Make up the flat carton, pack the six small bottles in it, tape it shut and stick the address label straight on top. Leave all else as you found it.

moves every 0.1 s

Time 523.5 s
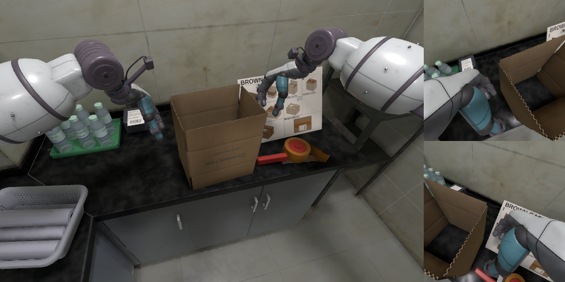C546 R548611404481593469463522590070t521513653i530603655m506603654e632565303 L455611373538588471525460412070t521487653i530397655m506397655e351574294 E506546

R474500506501495500500e485498514 L479500491500495500500 B503505477
R474500506501496500500 L480501491500495500500 B503505478
R475501505500496500500 L480501490499496500500 B502505479
R476500504500496500500 L482500490499496500500 B502504479
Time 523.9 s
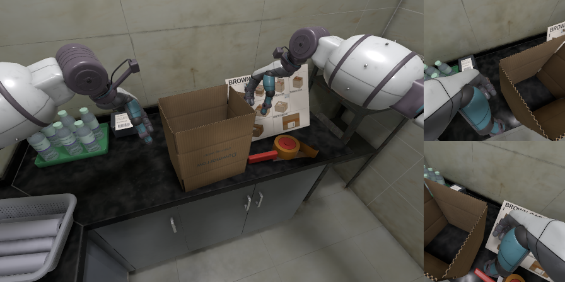C546 R538612406483593468457522588070t521513653i530603655m506603654e626565308 L447611369540588473531460414070t521487653i530397655m506397655e345570286 E506546

R478498503500496500500 L482499491500496500500 B502504480
R479500502500496500500 L484500491500497500500 B502504481
R480500502500497500500 L485500492500497500500 B501504483
R481500502500497500500 L486500492500497500500 B501503484
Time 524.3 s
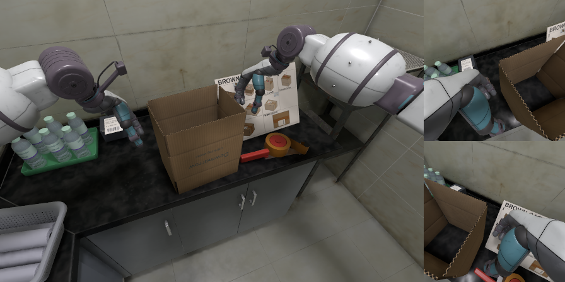C546 R529611407485593468453522586070t521513653i530603655m506603654e620565313 L440611366541588475535460415070t521487653i530397655m506397655e340567280 E506546

R482500502500497500500 L487500491500497500500 B501503485
R484500501500497500500 L489500492500497500500 B502503486
R486500501500497500500e492498507 L490500493500497500500 B502503487
R487500501e493497506 L490500495 B501502488
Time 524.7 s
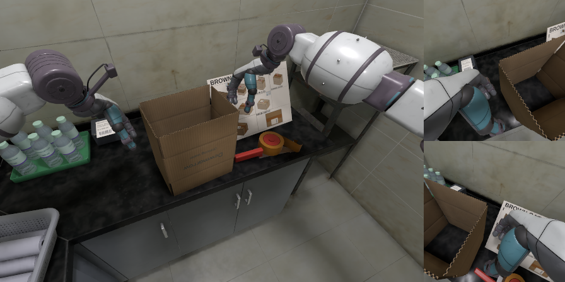C546 R523611408486593467449522583070t521513653i530603655m506603654e616565316 L436611362542588477538460417070t521487653i530397655m506397655e337564275 E506546

R488501501500498500500e493498505 L491500495500498500500 B501502490
R490499500 L493499495500498500500 B501502491
R492499500500499500500 L494500495 B501502493
R493501500500499500500 L495501496 B500501494
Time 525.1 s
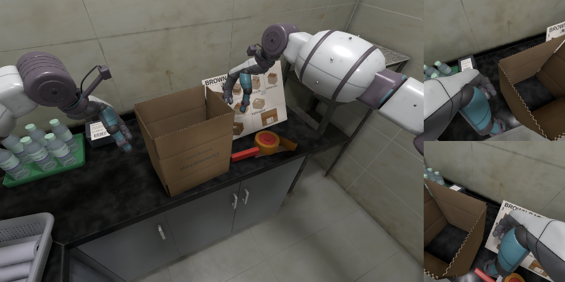C546 R519611408487593467448522583070t521513653i530603655m506603654e613565317 L433611361543588478540460418070t521487653i530397655m506397655e335562272 E506546

R494501501 L496500498500499500500 B500501495
R496500500 L498499499
L499499499
hold
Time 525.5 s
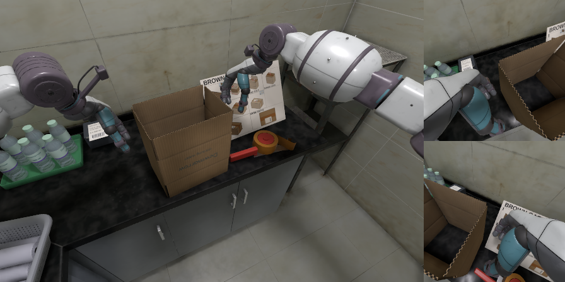C546 R518611408487593467448522582070t521513653i530603655m506603654e612565318 L432611360543588478541460418070t521487653i530397655m506397655e335561271 E506546

hold
hold
R499498499502499501500t500502500i500499500m500498500 L501498500502501501500t500498500i499502500m500502500
R498495498504498502500t500505500i500495500m500495500 L503496500505502503500t500495500i499505500m500505500
R496491496508497504500t500505500 L505493500510503505500i500505500m500505500
